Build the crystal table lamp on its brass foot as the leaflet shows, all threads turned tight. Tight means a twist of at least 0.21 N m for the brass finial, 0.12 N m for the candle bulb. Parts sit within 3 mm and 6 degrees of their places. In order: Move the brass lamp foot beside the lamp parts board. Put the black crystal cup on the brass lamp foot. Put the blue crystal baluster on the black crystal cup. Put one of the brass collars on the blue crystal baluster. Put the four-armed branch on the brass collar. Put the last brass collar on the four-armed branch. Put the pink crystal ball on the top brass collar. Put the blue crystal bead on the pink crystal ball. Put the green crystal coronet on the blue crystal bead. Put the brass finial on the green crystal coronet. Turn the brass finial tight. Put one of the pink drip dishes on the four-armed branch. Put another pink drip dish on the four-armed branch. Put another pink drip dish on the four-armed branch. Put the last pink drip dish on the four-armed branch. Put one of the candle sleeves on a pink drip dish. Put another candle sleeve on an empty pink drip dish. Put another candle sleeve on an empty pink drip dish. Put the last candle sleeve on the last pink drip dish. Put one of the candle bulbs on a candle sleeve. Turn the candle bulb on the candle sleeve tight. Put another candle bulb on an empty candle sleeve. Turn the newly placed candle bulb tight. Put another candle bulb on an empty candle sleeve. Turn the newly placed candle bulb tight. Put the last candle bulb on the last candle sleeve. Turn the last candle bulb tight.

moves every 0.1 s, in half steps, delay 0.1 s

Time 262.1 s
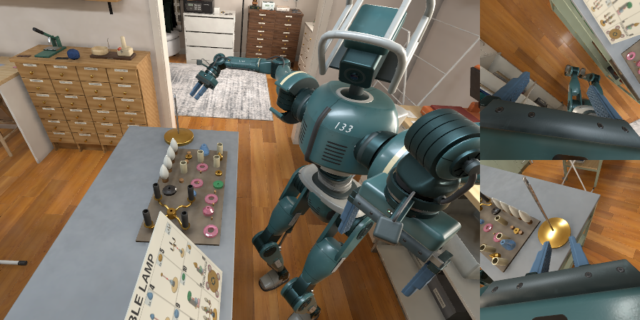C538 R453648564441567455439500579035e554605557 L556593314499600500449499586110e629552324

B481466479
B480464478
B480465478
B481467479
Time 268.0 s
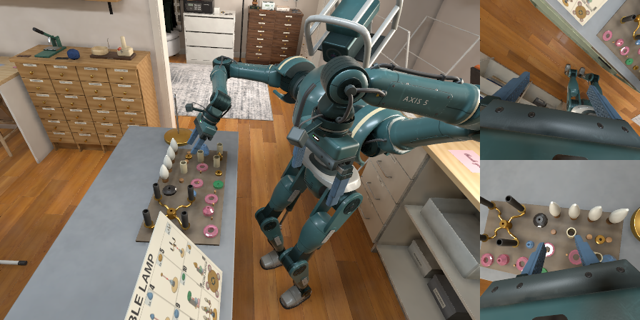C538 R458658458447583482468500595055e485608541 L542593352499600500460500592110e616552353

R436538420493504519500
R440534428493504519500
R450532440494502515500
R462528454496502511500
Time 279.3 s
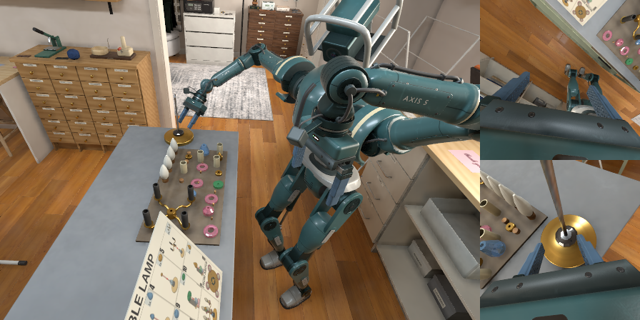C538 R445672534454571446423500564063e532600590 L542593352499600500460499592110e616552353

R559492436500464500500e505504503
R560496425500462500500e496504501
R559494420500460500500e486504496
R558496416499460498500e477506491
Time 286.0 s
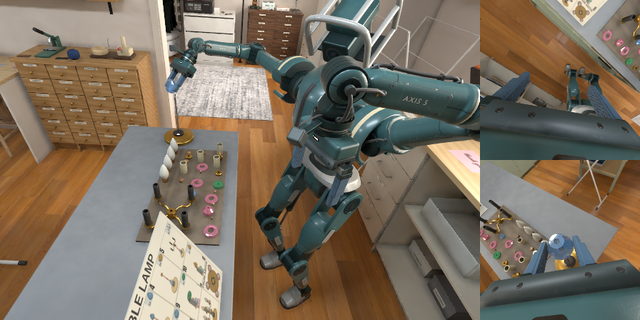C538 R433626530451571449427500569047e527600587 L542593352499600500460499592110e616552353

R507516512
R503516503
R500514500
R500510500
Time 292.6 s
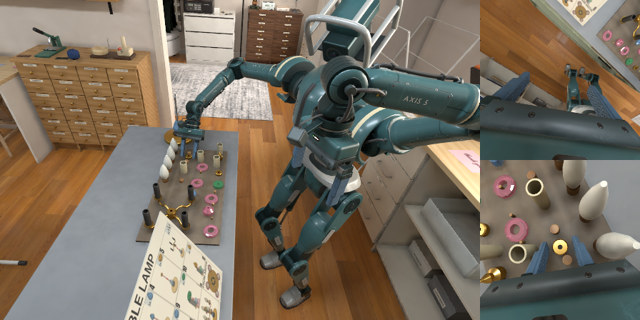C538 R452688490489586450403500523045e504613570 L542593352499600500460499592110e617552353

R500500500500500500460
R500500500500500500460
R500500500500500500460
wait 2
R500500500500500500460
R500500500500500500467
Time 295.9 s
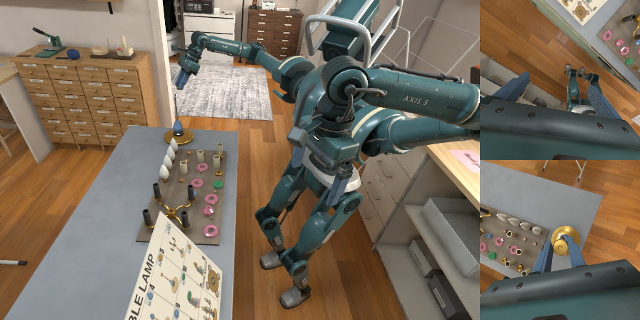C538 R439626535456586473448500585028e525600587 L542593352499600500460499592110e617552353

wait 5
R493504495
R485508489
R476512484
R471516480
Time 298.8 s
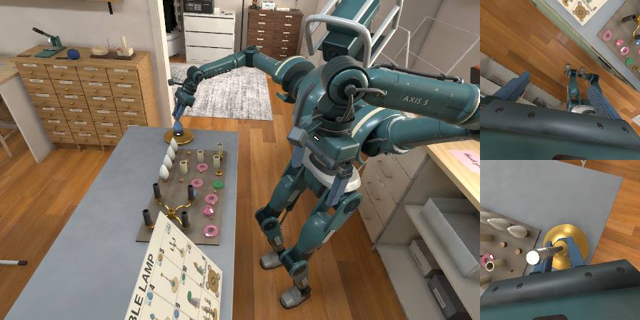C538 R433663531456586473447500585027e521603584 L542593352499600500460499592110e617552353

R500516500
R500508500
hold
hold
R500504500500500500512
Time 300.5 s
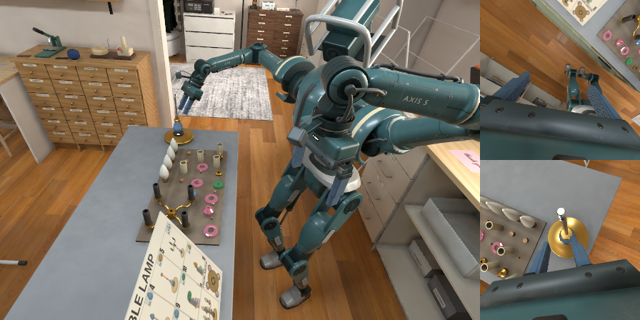C538 R445653530459586470440499580039e530599588 L542593352499600500460499592110e616552353

R554506424500462497500
R551508411502460499500
R543506402503460497500
R537506397503462497500
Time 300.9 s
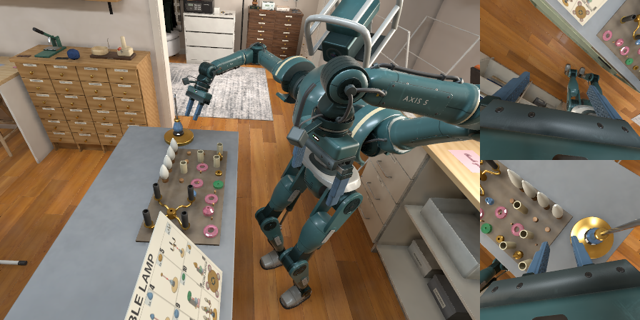C538 R456654512470587461420499560042e525601587 L542593352499600500460499592110e616552353

R527508392502464499500
R521508391502466499500
R516506391502468499500e424520446
R509506389500470500500e425520438
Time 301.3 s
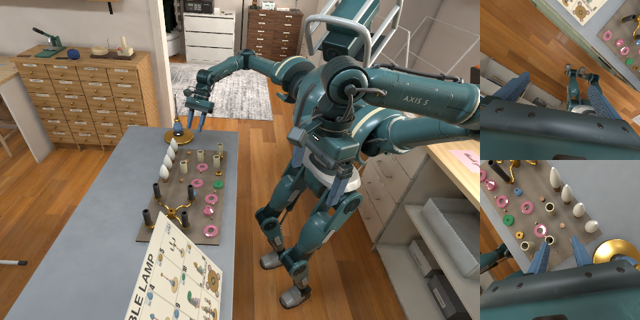C538 R461656489482588456407500538042e510606577 L542593352499600500460500592110e616552353

R502506389500470500500
R499508389502470499500
R496506389502472499500
R493506391500474500503
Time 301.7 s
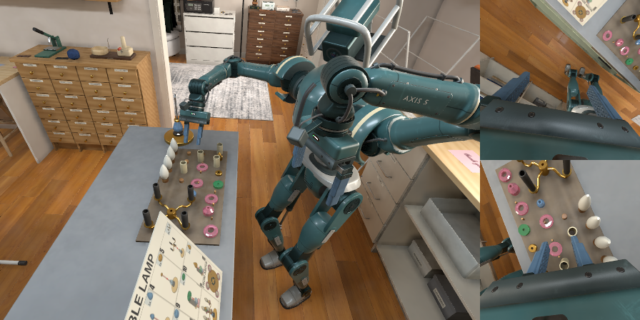C538 R460657466492588454401500517042e495611560 L542593352499600500460500592110e617551353

R490508391501476502500
R487508391501476502500
R485508391500478500500
R483508392500478500500
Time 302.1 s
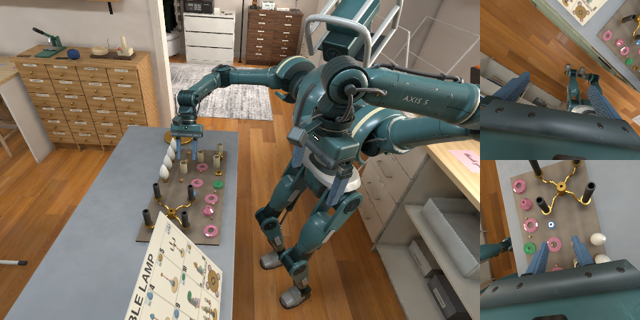C538 R457659440502589454400501497045e485614538 L542593352499600500460500592110e617551353

R482508393501480502500
R480506392501480502500
R480508397500480500500
R479510406498480501500
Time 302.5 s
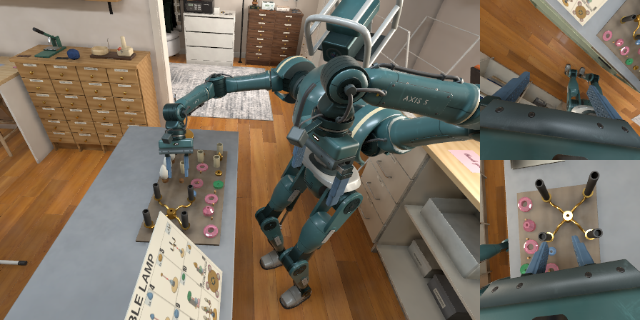C538 R454661420508589456401501484045e482615512 L542593352499600500460500592110e617551353

R480508420498486501500
R483506436500490503500
R487504456
R492504475500498500500
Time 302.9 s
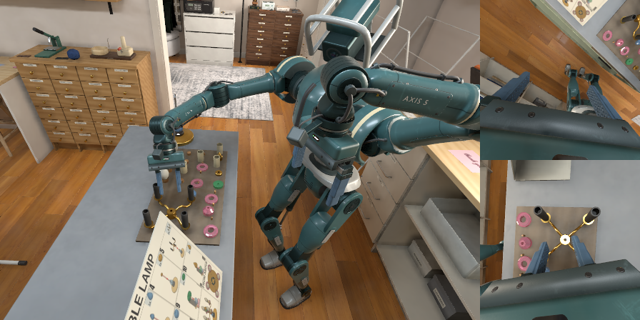C538 R451662406511589456403500475045e486614493 L542593352499600500460500592110e617551353

R494502489
hold
R498498501498500501500
hold
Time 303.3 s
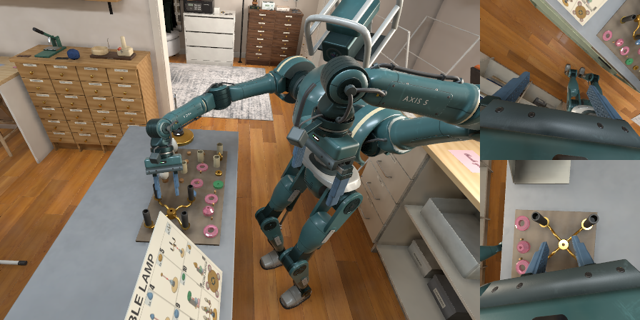C538 R450662405512589456403500475045e486613491 L542593352499600500460499592110e617551353

hold
R500510500
R500520500
R500536500
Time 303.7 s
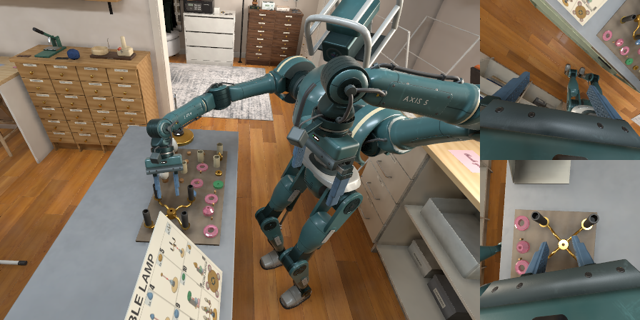C538 R450664405511589456403500475045e486614491 L542593352499600500460499592110e617551353

R500550500
R500562500
R499564498
R500556500
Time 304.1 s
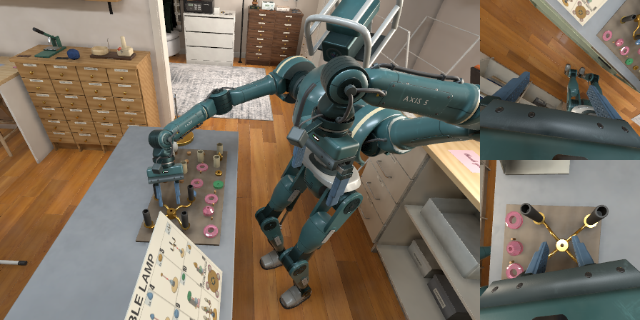C538 R450676405512589456403500475045e488620489 L542593352499600500460499592110e617551353

R498546501
R498532501
R500522500
R500510500
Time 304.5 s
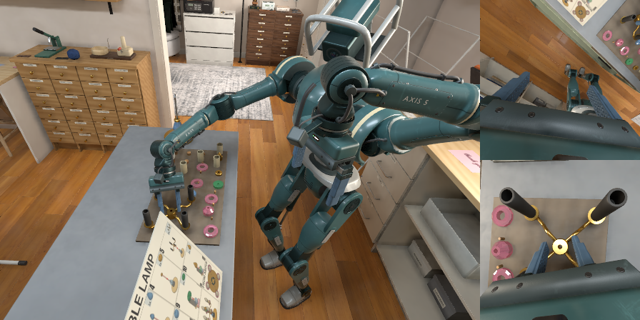C538 R450684405512589456403500475045e490623488 L542593352499600500460499592110e617551353

hold
hold
R500500500500500500460
R500500500500500500460
R500500500500500500460
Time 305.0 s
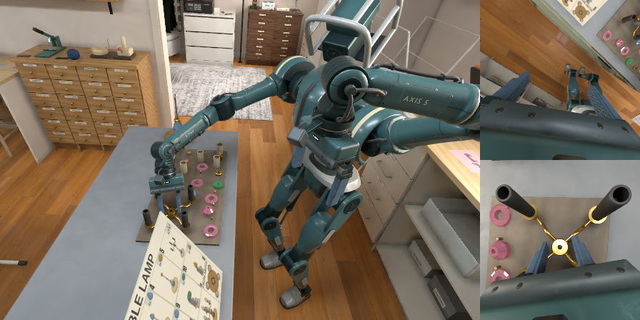C538 R450684405511589456403500475037e490623488 L542593352499600500460499592110e617551353

hold
hold
hold
hold
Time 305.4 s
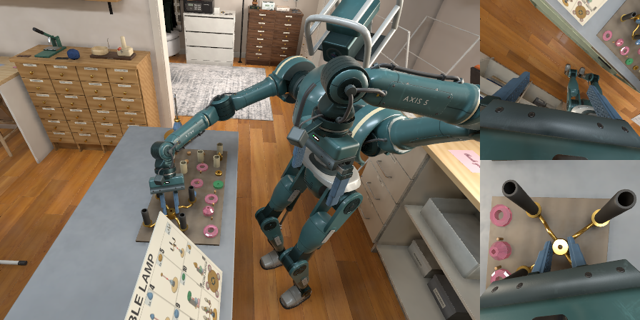C538 R451684405512589456403500475030e490623488 L542593352499600500460499592110e617551353

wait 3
R498500501
hold
hold
R498492501
R498482501
R498462501
R498442504
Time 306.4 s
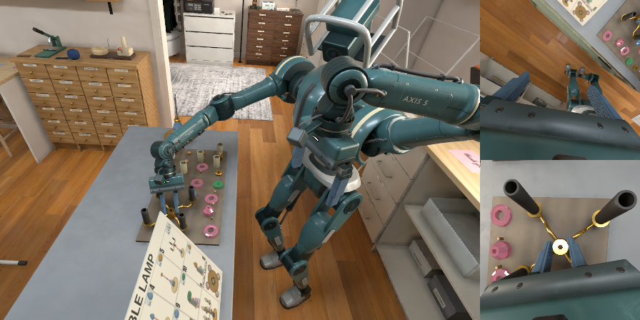C538 R450682405512589456403500475029e489622489 L542593352499600500460499592110e617552353

R493428519500506500500
R490422535500512500500
R480430561500520500500
R474442579500528500500
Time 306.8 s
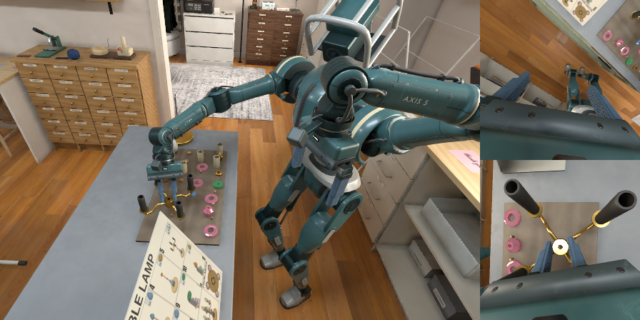C538 R448668410508589456402500481029e484616500 L542593352499600500460499592110e617551353

R473452593500534500500
R476456593499534498500
R477456594499536498500
R475456596500536500500
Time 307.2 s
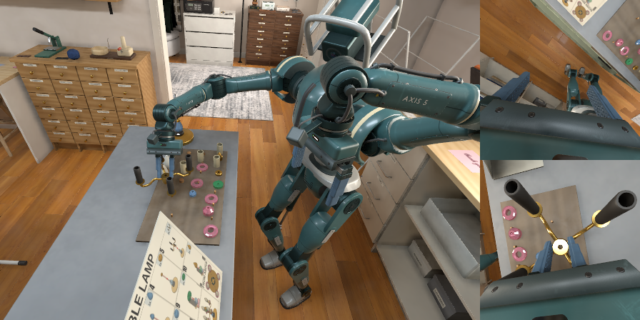C538 R443659429498589455400500505029e482612521 L542593352499600500460499592110e617552353

R478456599500536500500e509474589
R479456600500536500500e513472585
R482458601500534500500e521476584
R485460601500534500500e525478580
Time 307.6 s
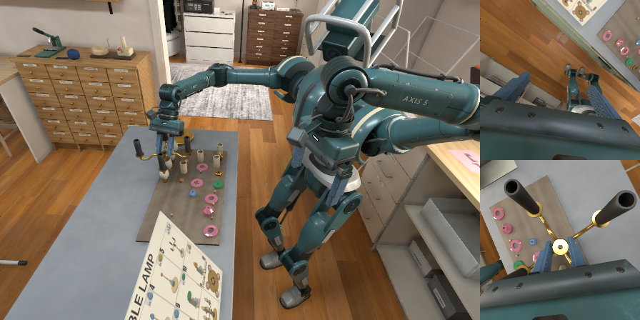C538 R438650450485589457405500532029e485607540 L542593352499600500460499592110e617552353

R489460600500536500500
R491460601500536500500
R493458602500536500500
R495460603500536500500
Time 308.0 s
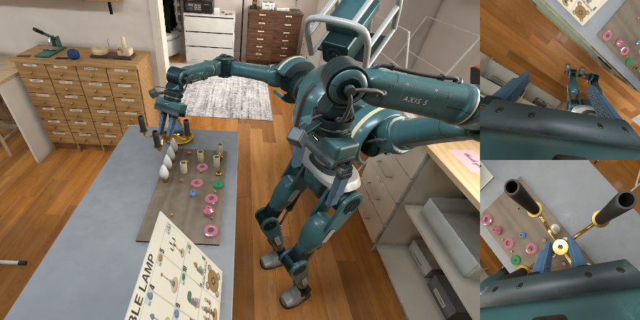C538 R436642472475589462416500555029e492604556 L542593352499600500460499592110e616552353

R496458602500536500500
R500458604500536500500
R505460603500536500500
R505460603500536500500
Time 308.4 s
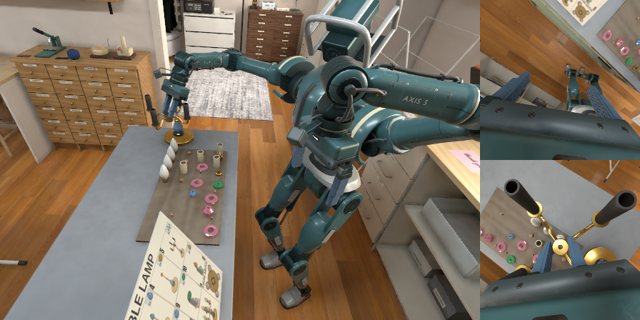C538 R435634493465589470434500575029e501601569 L542593352499600500460499592110e616552353

R508462600500536500500
R509462599500536500500
R511466595500534500500
R511470592500530500500
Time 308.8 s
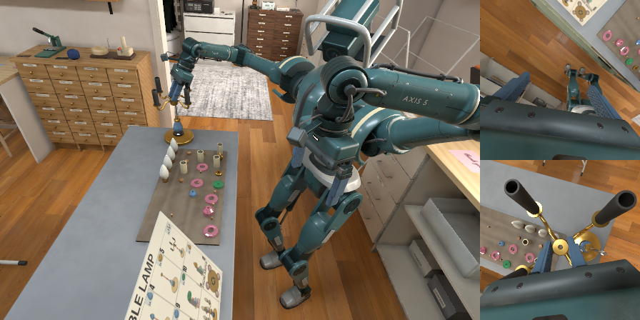C538 R437626514459589480456500590029e511600578 L542593352499600500460499592110e616552353

R511478576502524499500
R510484559502520499500
R506490539500514500500
R505494525500508500500
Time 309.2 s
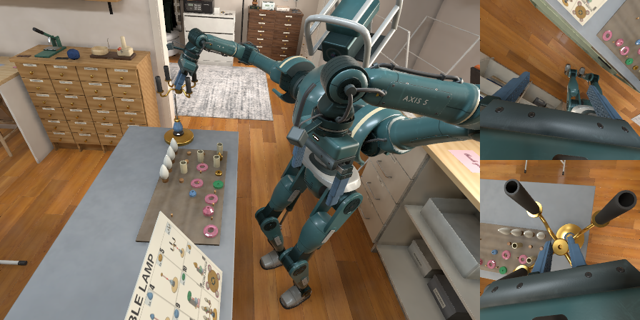C538 R439622529457589488472500596029e517599582 L542593352499600500460499592110e616552353

R503496510500504500500
R503496503
hold
hold
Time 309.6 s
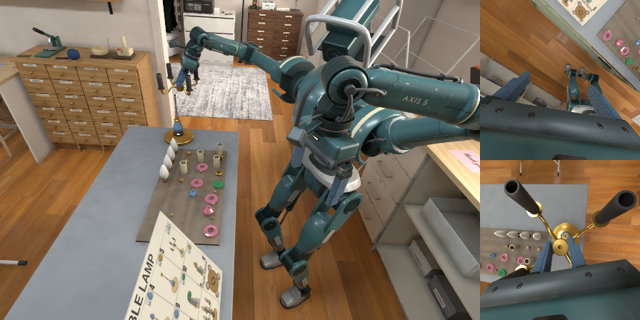C538 R440622532456589489475500597029e518599582 L542593352499600500460500592110e616552353

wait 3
R502496499
hold
hold
R496500498500498500500
R489502499500496500500
R480506501500492500500
R474510500498488501500
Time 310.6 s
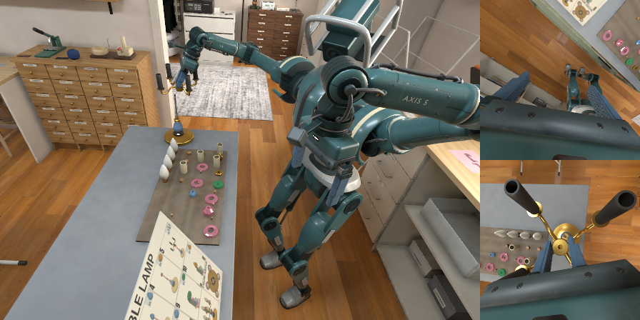C538 R438622532457589488473500596029e517599582 L542593352499600500460500592110e616552353

R476512499498488501500
R482512500501492502500
R490512500501496502500
R497512500
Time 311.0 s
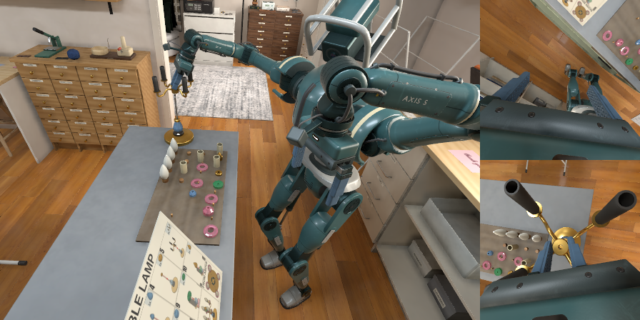C538 R433625532457589485466500594029e515600581 L542593352499600500460500592110e617552353

R500510500
R500508500
R500504500
hold
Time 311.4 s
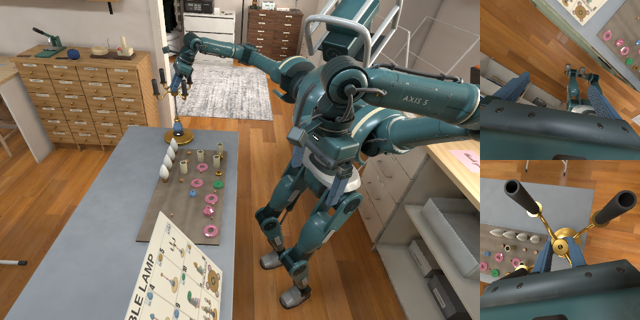C538 R433628532457589484466500594029e516600581 L542593352499600500460499592110e617552353

hold
R503504500
R503512500
R500528500
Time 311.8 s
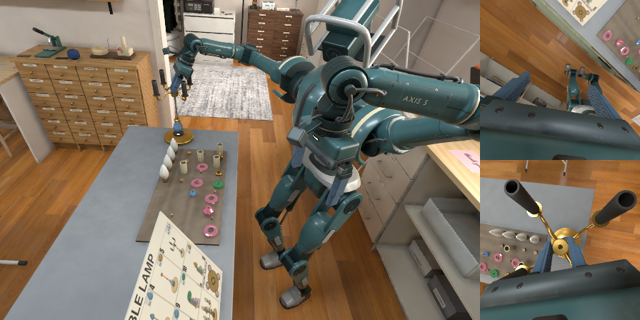C538 R433630532457589485466500594029e516600581 L542593352499600500460499592110e617552353

R500540500
R502552499
R500556500
R499560498
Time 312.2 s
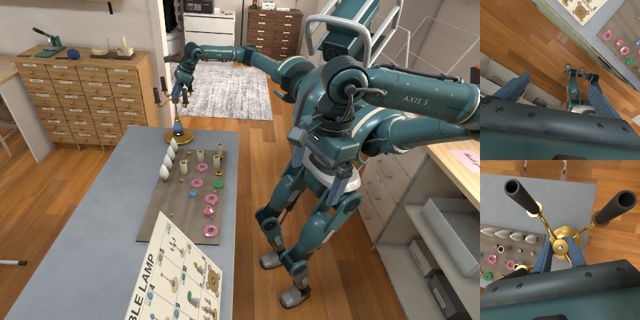C538 R433640532457589485465500594029e518601583 L542593352499600500460499592110e616552353

R499560498
R499558498
R499554498
R499542498
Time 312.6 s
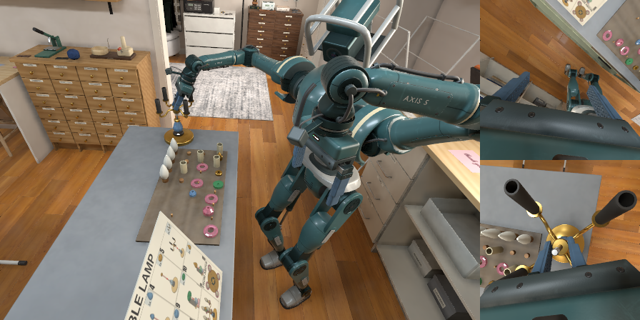C538 R433652532457589485465499594029e519603583 L542593352499600500460499592110e616552353

R499532498
R499522498
R499516498
hold
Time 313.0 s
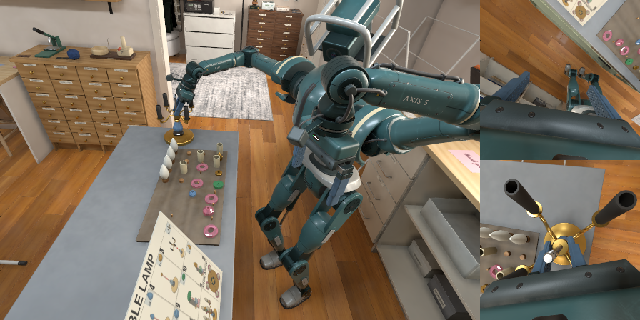C538 R433657532457589485465499594029e519603583 L542593352499600500460499592110e617552353

hold
hold
R499502498499500498510
R499502498499500498509
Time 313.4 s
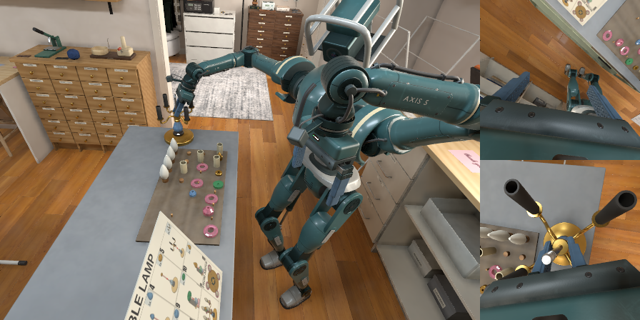C538 R433658532457589484465500594034e518603583 L542593352499600500460499592110e617552353

hold
hold
R500498503
R504492505
R512478505
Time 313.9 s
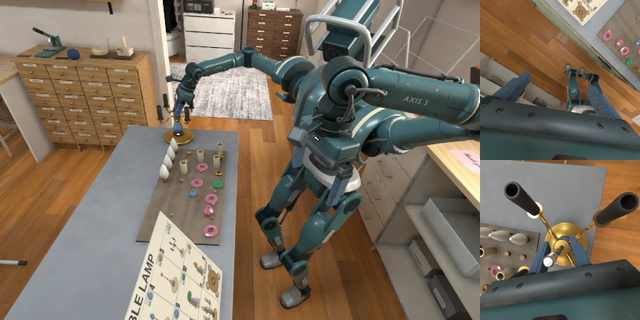C538 R433657532457589484465500594038e519603583 L542593352499600500460499592110e616552353

R521460506
R534446506500496500500
R551440505500490500500
R560454497500480500500
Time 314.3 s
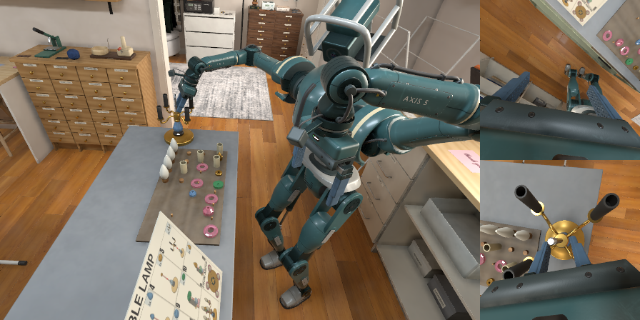C538 R439649533458589483464500593038e525601586 L542593352499600500460499592110e616552353

R561478486502470499500
R561500473502462499500e533498514
R563514460500460500500e529500513
R564524449500462500503e520500509
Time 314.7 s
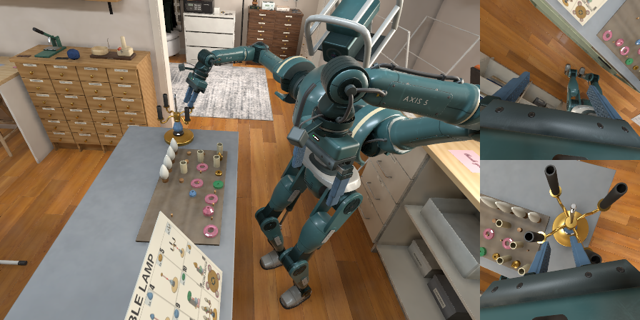C538 R452645529462589475444499583038e532600589 L542593352499600500460499592110e616552353

R565530441500460500500e511500507
R562538433499460498500
R558540423499462498500
R558544416500464500500
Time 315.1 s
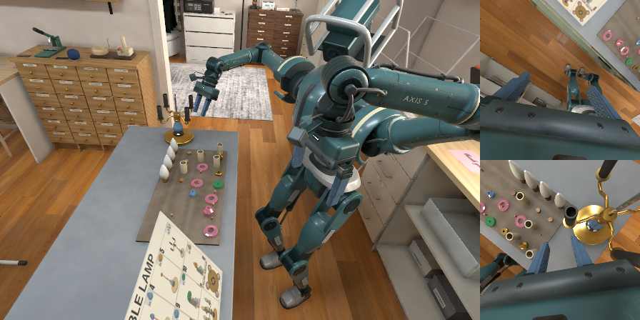C538 R465651516471589465423500564041e532600589 L542593352499600500460499592110e617552353

R552544410500464500500
R548546408500466500500
R543546407500468500500
R540544407500468500500
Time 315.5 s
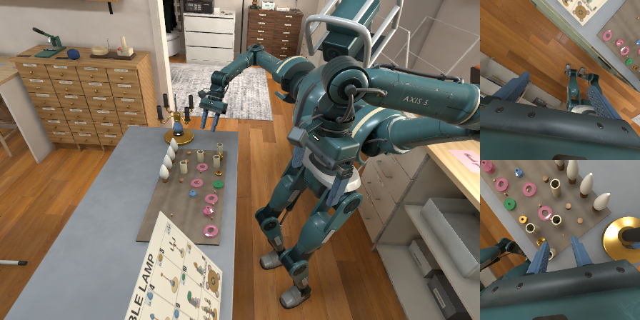C538 R476661497481589459409499542041e520603584 L542593352499600500460499592110e616552353

R537544404499470498500
R536546405499474498500e425528440
R531544409500474500500
R523540421501478502500
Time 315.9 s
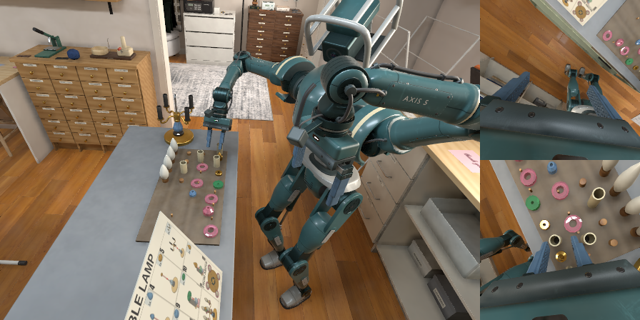C538 R484671477490589456402500522041e504609571 L542593352499600500460500592110e616552353

R520536437500484500500
R514528454500490500500
R508518472498494501500
R504510486
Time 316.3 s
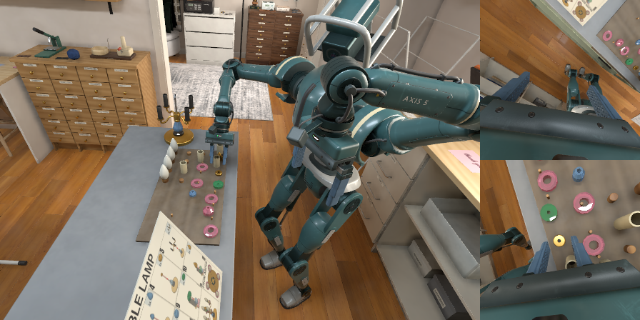C538 R487678465495589456401500511041e497614562 L542593352499600500460500592110e616552353

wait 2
R500500500
hold
R500502500
R500508500
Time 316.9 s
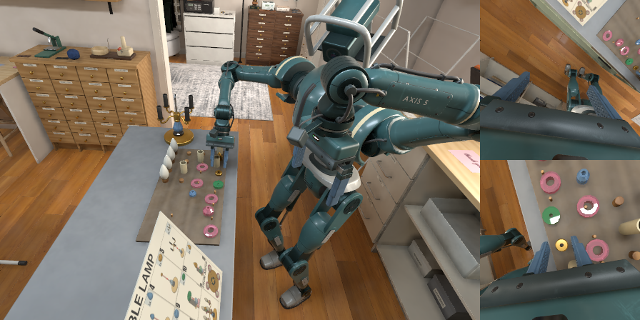C538 R488678464495589455401499511041e497615562 L542593352499600500460499592110e616552353

R500518500
R502528499
R500532497
R500532497
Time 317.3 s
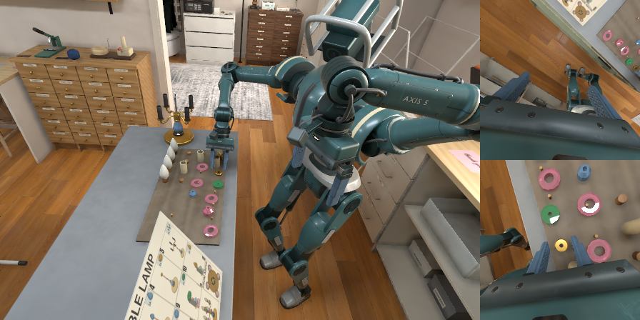C538 R488683464495589455401499511041e497617561 L542593352499600500460499592110e616552353

R500526500
R498518501
R500510500
R500504500
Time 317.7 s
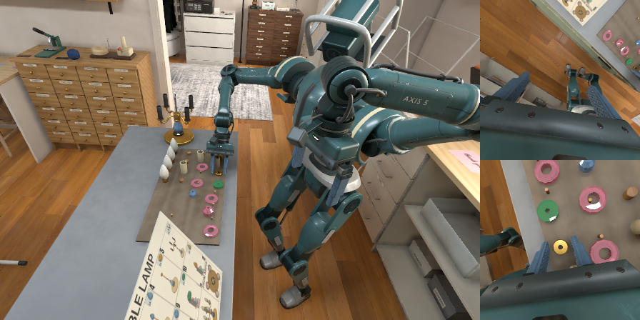C538 R488688463495589455401499511041e497619560 L542593352499600500460499592110e616552353

hold
R500500500502500499460
R500500500
hold
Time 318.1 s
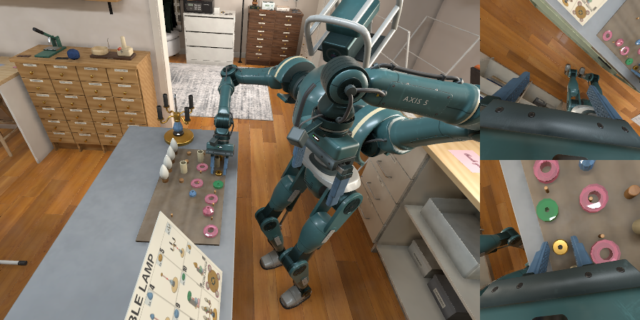C538 R488688463495589455401500510036e497619560 L542593352499600500460499592110e616552353

hold
hold
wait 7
R500492503
R500482503
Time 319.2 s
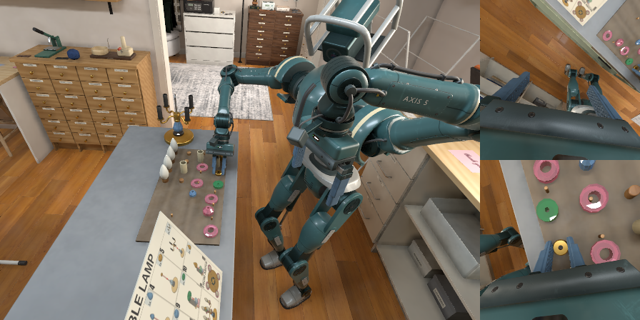C538 R488688463495589455401500510027e497619560 L542593352499600500460499592110e616552353

R500460500
R498444501e499468511
R487428516500506500500
R477422532500514500500
